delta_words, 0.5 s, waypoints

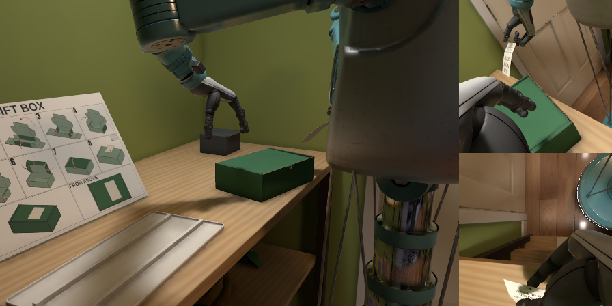R 303 198 1224, -20 35 91, 31 91 -29, 6, tips 15 32 125, 15 63 126, 7 43 74. L -5 194 995, 17 97 -16, -75 2 -67, 96, tips 15 12 123, 21 -104 125, 4 -106 125. Base. Camera 1181, 0 24 97, 100 0 0

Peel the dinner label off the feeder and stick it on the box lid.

R close 1t500500500i500500499m500500500 Lt500500500i500498499m500500500
